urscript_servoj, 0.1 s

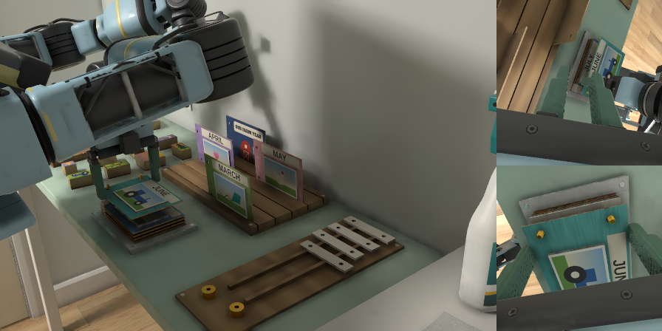R joints 131 4 -102 107 -85 76 11, 377 56 849, 1 1 -100, 100 2 1, 103. L joints 117 28 -69 74 119 -94 159, 550 80 993, -31 -56 -77, -87 -16 47, 24. Torso joints 347. Base. Camera 40 -853 1278, 52 76 -39, 81 -58 -5
servoj([2.2829, 0.0626, -1.7880, 1.8630, -1.4770, 1.3232, 0.1833]) # right
rq_move(16) # right
servoj([2.0468, 0.4804, -1.2105, 1.2871, 2.0821, -1.6372, 2.7774]) # left
rq_move(200) # left
set_torso([0.347])
set_base([0.000, 0.000, 0.0000])

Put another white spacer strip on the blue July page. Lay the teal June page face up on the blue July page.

servoj([2.2919, 0.0592, -1.8016, 1.8623, -1.4718, 1.3078, 0.1824]) # right
rq_move(29) # right
servoj([2.0461, 0.4799, -1.2110, 1.2862, 2.0818, -1.6372, 2.7769]) # left
